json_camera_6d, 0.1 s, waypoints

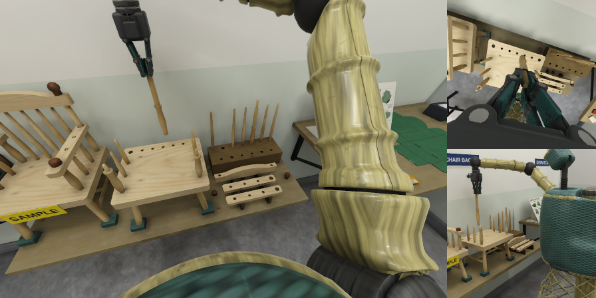R -254 -263 560, 1 73 68, 97 -17 17, 10. Base. Head -24 43. Camera 780, 0 -73 -68
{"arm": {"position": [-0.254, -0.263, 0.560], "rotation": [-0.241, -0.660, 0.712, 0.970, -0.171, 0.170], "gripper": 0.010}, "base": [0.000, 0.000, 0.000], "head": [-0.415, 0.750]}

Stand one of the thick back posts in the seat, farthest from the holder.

{"arm": {"position": [-0.331, -0.256, 0.544], "rotation": [-0.241, -0.657, 0.714, 0.971, -0.167, 0.173], "gripper": 0.000}, "base": [0.000, 0.000, -0.001], "head": [-0.413, 0.749]}
